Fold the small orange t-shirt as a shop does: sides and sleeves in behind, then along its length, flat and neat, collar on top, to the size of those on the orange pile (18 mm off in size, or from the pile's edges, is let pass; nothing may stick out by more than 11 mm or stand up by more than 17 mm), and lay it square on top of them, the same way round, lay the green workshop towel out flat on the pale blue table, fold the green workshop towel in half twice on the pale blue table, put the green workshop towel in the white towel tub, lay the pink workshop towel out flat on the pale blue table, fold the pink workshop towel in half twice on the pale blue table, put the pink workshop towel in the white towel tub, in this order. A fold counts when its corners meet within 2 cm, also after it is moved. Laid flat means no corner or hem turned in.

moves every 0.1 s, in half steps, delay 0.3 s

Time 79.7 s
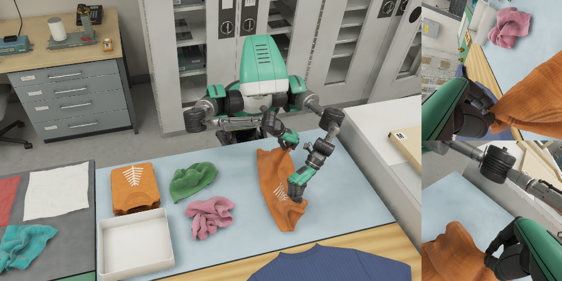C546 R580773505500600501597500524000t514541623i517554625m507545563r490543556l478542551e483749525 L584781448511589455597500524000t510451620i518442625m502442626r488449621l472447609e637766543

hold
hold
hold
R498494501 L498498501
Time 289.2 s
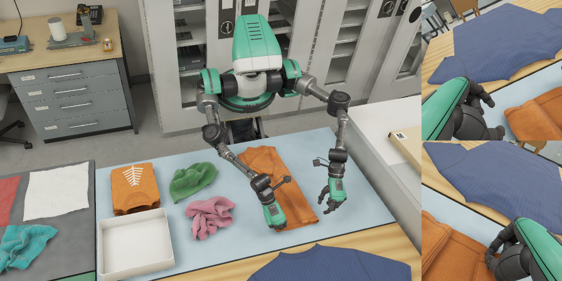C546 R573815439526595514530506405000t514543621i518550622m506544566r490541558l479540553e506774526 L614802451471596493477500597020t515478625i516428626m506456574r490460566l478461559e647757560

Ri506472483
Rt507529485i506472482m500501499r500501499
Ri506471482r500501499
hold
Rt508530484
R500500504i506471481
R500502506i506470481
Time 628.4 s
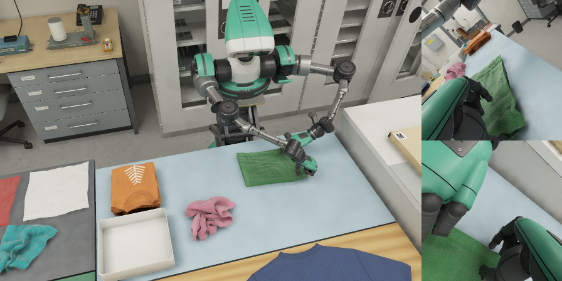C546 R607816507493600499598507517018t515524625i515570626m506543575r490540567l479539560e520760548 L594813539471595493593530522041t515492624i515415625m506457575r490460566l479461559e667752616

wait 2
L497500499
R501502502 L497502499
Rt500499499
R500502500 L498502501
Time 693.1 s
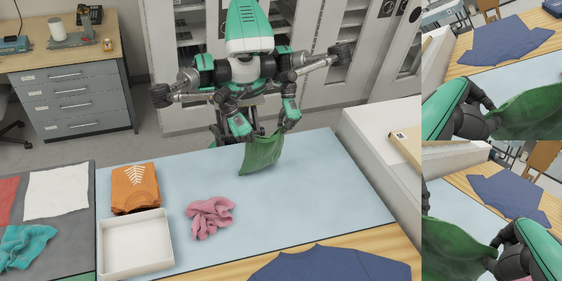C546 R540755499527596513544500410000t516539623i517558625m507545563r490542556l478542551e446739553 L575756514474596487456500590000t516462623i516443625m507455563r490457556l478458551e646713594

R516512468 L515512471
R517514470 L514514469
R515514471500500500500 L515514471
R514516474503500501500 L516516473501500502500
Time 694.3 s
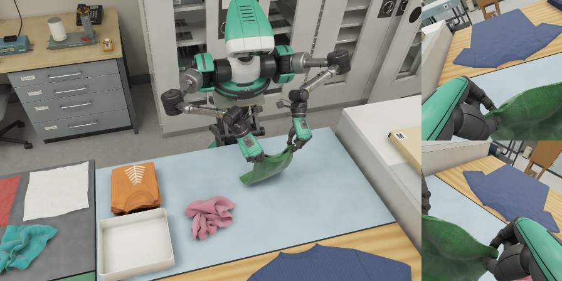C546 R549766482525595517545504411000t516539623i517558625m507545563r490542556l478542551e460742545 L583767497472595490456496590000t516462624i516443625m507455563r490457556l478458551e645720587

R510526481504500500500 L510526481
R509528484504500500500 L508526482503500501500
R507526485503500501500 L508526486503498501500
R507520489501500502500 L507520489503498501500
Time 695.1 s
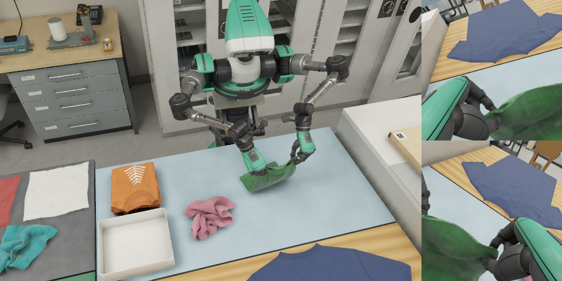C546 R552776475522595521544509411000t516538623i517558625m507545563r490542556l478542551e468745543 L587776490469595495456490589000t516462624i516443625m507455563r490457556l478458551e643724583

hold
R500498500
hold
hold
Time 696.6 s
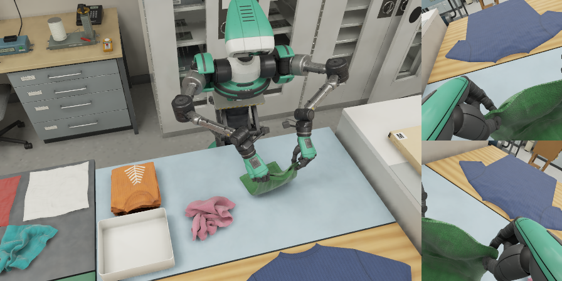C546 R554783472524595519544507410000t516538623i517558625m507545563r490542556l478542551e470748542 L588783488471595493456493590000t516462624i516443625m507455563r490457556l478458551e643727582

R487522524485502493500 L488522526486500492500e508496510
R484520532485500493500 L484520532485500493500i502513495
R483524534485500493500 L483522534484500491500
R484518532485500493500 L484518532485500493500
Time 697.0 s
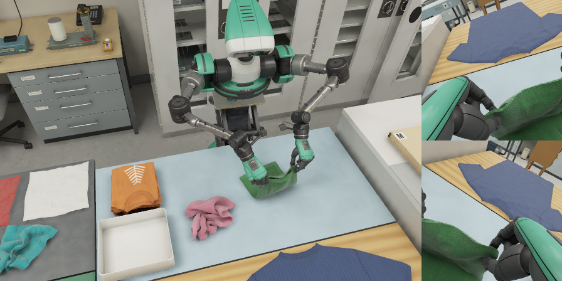C546 R553787473527596510544497410000t516539623i517558625m507545563r490542556l478542551e463750544 L587787490474595485456502590000t516462624i516443625m507455563r490457556l478458551e645726584

R484520532486500492500 L484518532486500492500
R486518531487500494500 L486518531487500494500
R485518529487500494500 L485518529487500494500
R485520529487500494500 L485520529487500494500e496504495
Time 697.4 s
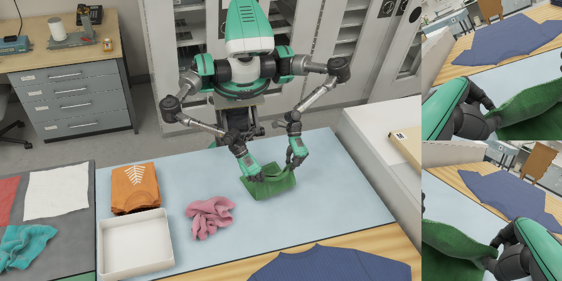C546 R550792480532595500543486411000t516539623i517558625m507545563r490542556l478542551e453754548 L584792496479595475456514589000t516462623i516443625m507455563r490457556l478458551e646728585

R485520529486500492500 L485520529486500492500
R485518529486500492500 L483520530486500492500
R485520529487500494500 L486522531489500493500
R486522526487500494500 L486522526489500493500
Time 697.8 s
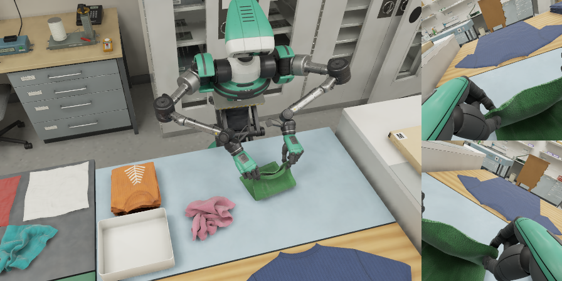C546 R548795485536593491542475413000t516539623i516558625m507545563r490542556l478542551e446757553 L581795501483593466457525587000t516461623i516443625m507455563r490457556l478458551e647728584

R488524526489500493500 L488524526489500493500
R488526526489500493500 L488526526489500493500
R487526524490500495500 L487526524487500494500
R487528524490500495500 L487528524487500494500e484516480
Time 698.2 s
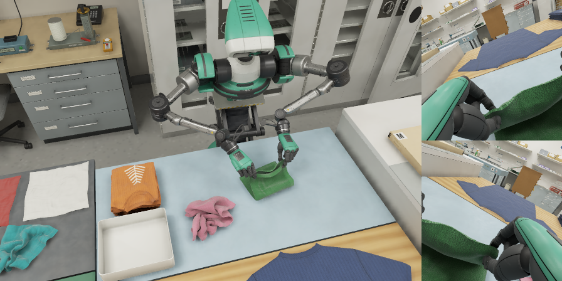C546 R545800490540590483541466415000t516539623i516559625m507545563r490542556l478542551e440761558 L579800507488590458458533585000t516461623i516443625m507455563r490457556l478458551e646731582

R489528521490500495500e482516521 L489528523489500493500
R489530521487500494500 L489530523489500493500e489530483
R491526521487500494500 L491528521487500494500e493548486
R491530521487500494500 L492530520489500493500
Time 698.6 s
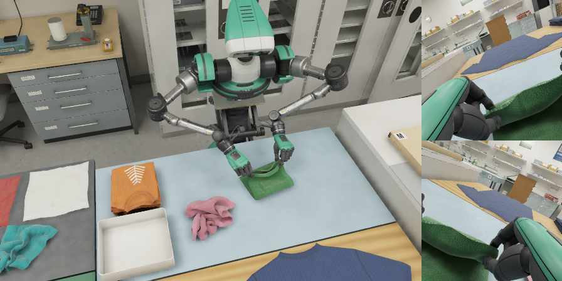C546 R543805495544587477540459418000t516540623i516559625m507545563r490542556l478542551e436766563 L577805511491587451460542582000t516461623i516443625m507455563r490457556l478458551e643735579

R493524515490500495500 L493524515490500495500
R494522513492500496500 L493520511492500496500
R495514508494500496500 L495516508492500496500e495528493
L498508505
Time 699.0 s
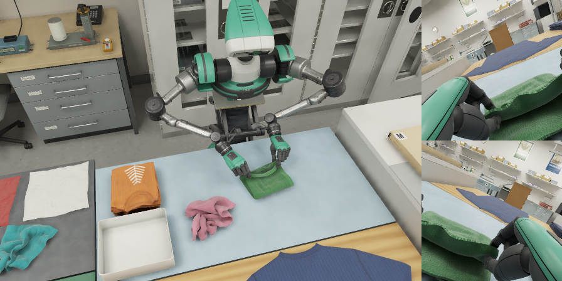C546 R541810498547583470538450422000t516540623i516559625m507545563r490542556l478542551e433770568 L575810515494583445462550578000t516461623i516443625m507455563r490457556l478458551e641742576

hold
hold
R500500500
hold
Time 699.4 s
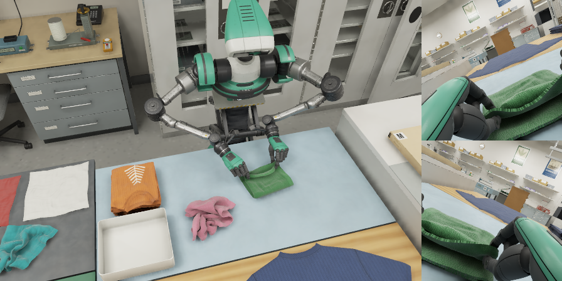C546 R541812499548581468537448423000t516540623i516559625m507545563r490542556l478542551e432772570 L574812516496581442463553576000t516461623i516443625m507455563r490457556l478458551e641746575

R500500500498500501500
hold
L499498503t500491497i502511496
R499498503499500498500 Lt500492498i501509497
R497498503497498499500t500508497i501488496 L499496503497500499500t500494498i501508497r500500501l500501501
R497498503t499502499i500493498m499499505r500500503l501498502 L499496503t499498499i500504498m499501504r500500503l501502503
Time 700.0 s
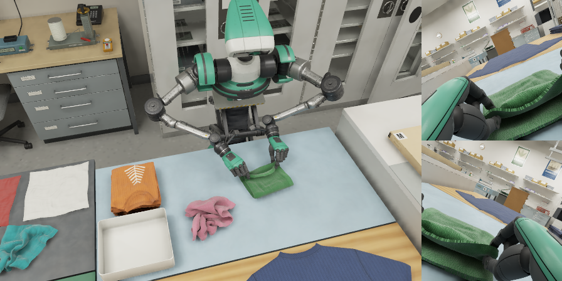C546 R541812499548581467537447424000t516540623i516559625m507545563r490542556l478542551e432772570 L574812516496581442463553576000t516461623i516443625m507455563r490457556l478458551e641746575

R499496503497500499500t499493501i499502500m499499509r500498508l501498505 L498498505497500497500t499507501i499496500m499501509r500502508l501502506
R499496503497500497500t499491501i499505500m500499506r500498508l501498507 L498498505t499509501i499494500m500501506r500501505l501502507
R497498503t499490501i499506500r500499503l500499506 L498498505t499509501i499494501m500500503
R497496503t500492500i500506500m500500502r500500502 L500496504t500507500i499494500m500500502r500500502
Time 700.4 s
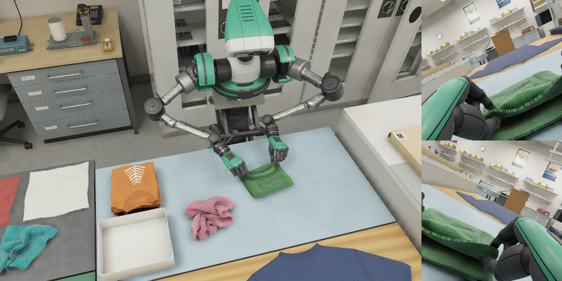C546 R540812500549581467537446425000t515537623i516559625m506544568r490542560l479540553e432773571 L574812516496580441463554576000t515464624i516441625m506456568r490458560l478460554e641746575

R498496505501500502500r500500502 L500496504501498502500i500496500l500500501
R498496505503500503500t501495500i500505500m500500502 L500496504503498503500t501505500i500495500m500500502r500500502
R498498505506500504500i499505500m500500502 L498496505506500504500t500503500m500500502r500500502
R497496503508500504500t500495500i500505500 L498496505508500504500t500505500i500495500m500500502
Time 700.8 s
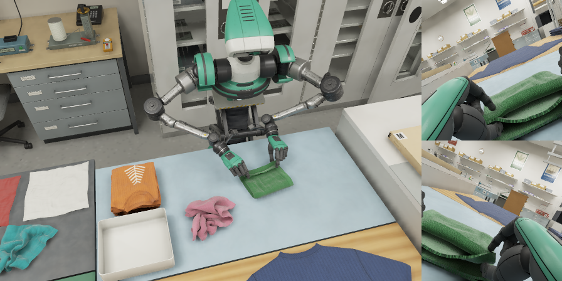C546 R540811500550580466537445425013t515527624i515566625m506543572r490540565l478539559e431773572 L574811517497580440463554575013t515473624i515434625m506457572r490459564l478461559e640746575

R498496505508500504500t500495500i500505500 L498496505507500502500r500501501
R498496505507500502500t500495500i500505500 L498496505507500502500t500506500i500494500
R498496507507500502500t500495500i500505500 L498496505506500504500t500504500i500497500
R498496507506500504500t500495500i500505500 L498496505506500504500t500506500i500494500
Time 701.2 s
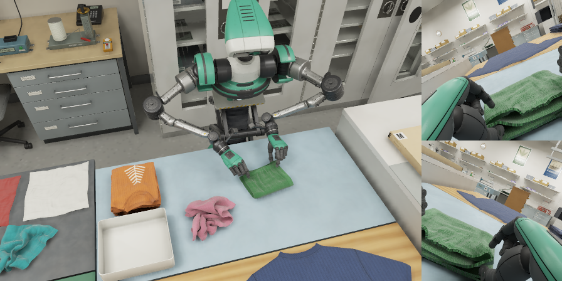C546 R539811501548583469538449423022t515521624i515572625m506543574r490540566l478539559e431770571 L573811518495583444461550577021t515478624i515428625m506457574r490459566l478461559e641745576

R498496507506500504500t500495500i500504500 L498496505506500504500t500504500i500497500
R498496505506500504500t500495500i500504500 L496494506505500502500t501506500i500494500
R498496505505500502500t500496500i500504500 L496496506505500502500t501503500i500497500
R498496505505500502500t500496500i500504500 L498496505505500502500t500505500i500495500
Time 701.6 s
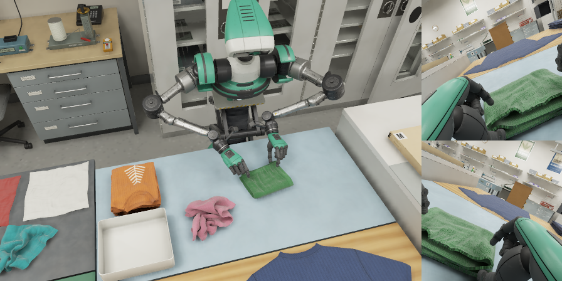C546 R539810503546585473539453421031t515515624i515579625m506543574r490540566l478539559e430768570 L573810519493585447460546579030t515484624i515422625m506457574r490460566l478461559e642745577

R498496505t500496500i500504500 L500498504505500502500
R498496505503500501500 L500496504t500504500i500496500
R499498503503500501500 L499496503503500501500
hold
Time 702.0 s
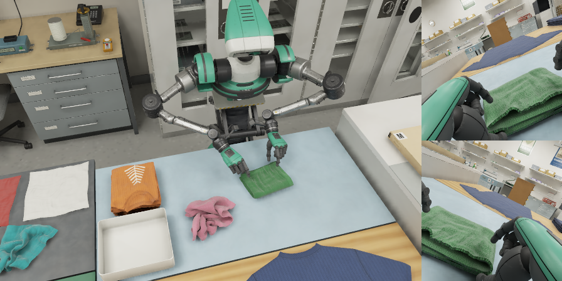C546 R538810504544586476540457419039t515510624i515584625m506543574r490540566l478539559e430767570 L572810521492587451460542581038t515490624i515417626m506457574r490460566l478461559e643744577

hold
hold
R500498500503500501500 L500500500503500501500
R500498500508500504500t500501500i500499500 L502500499506500504500t500499500e506488504
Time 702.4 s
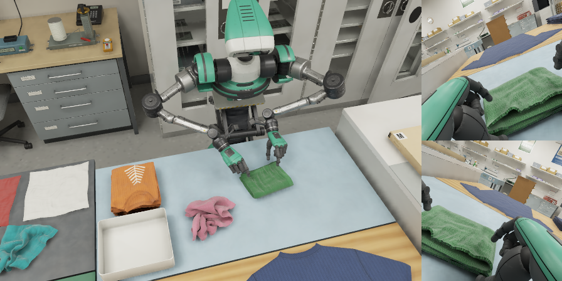C546 R538810504544587477540458419041t515509624i515585625m506543574r490540566l478539559e430766570 L572809521491587452459541582041t515492624i515415625m506457574r490460566l478461559e643744578

R501498497513500506500 L504500499511500507500t500494500i500505500m500500499e510488509
R501500497518500508500t500502500 L504502499516500509500t500498500i500502500m499500500
R502500495521500509500i500499500 L503500497519500510500t500497500i500503500m499500500
R503502497521498511500t500502500i500498500 L503502497521502511500t500501500i500501500m500500501
R502502495523500511500t500504500i500495500 L502504495521502511500
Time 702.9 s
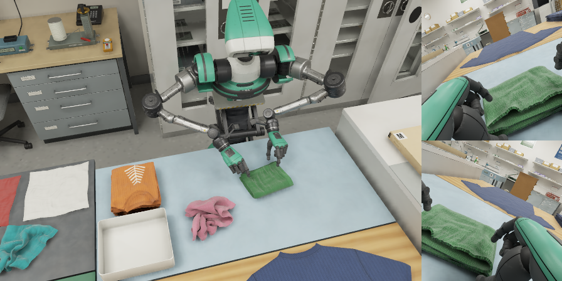C546 R538810504542589482541464416040t515509624i515584625m506543574r490540566l478539559e431764568 L572810521489589456458536584037t515489624i515417626m506457574r490460566l478461559e645742579

R500502496523500511500t500501500i500499500 L504506494523500511500t500501500
R500506496523500511500 L503506497523500511500
R501508497521500511500 L503506497521500511500e508492510
R504508499521500511500 L501508497521500511500
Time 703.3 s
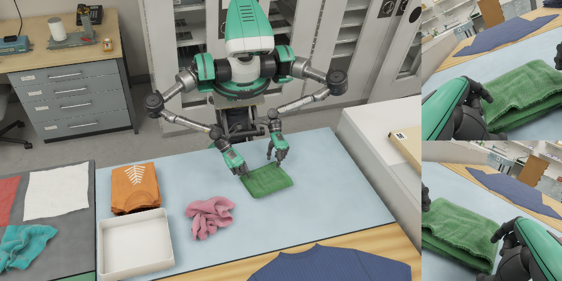C546 R538810503535594496543480412035t515512624i515581625m506543574r490540566l478539559e434761563 L573811520482593470457520588036t515489624i515418626m506457575r490460566l478461559e648742582

R504508499519500510500 L503510497519500510500
R501508497515500507500 L502510499515500507500
R501506497510500505500 L502506499510500505500
R500502500505500502500 L500502500i500499500
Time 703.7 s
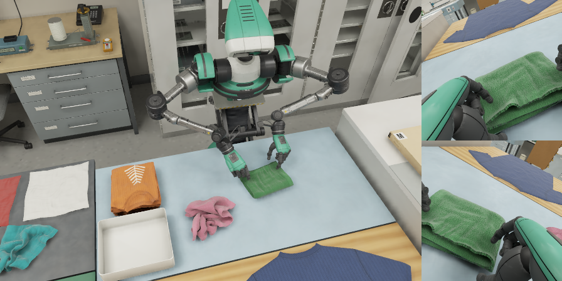C546 R538812503528595511544497410036t515512624i515582625m506543574r490540566l478539559e439760559 L573812520475595484456503590036t515489624i515418626m506457575r490460566l478461559e649741583

R500500500 L500500500503500501500
hold
hold
hold
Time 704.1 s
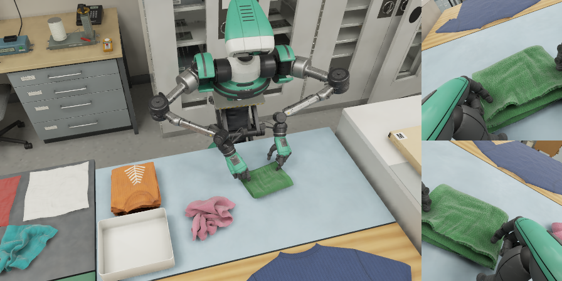C546 R538813503525595517544504410036t515512624i515582625m506543574r490540566l478539559e440760558 L573814520472595490456496590037t515489624i515418625m506457575r490460566l478461559e649741584

hold
hold
L500502500
Li499501500
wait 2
R500502500
R500502500503500501500e502492495 L501502502503500501500
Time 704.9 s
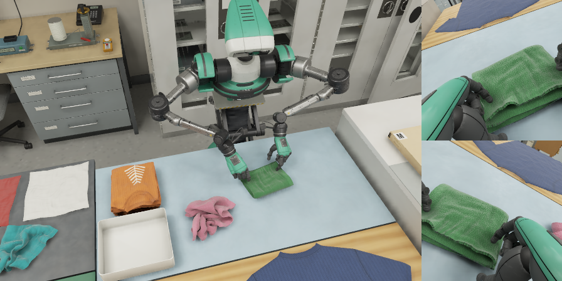C546 R538813503525595517544504410036t515512624i515582625m506543574r490540566l478539559e440760558 L573814520472595490456496590037t515489624i515418625m506457575r490460566l478461559e649741584

R500504500
R499502498503500501500 L502502499503500501500
Li500500499
hold
hold
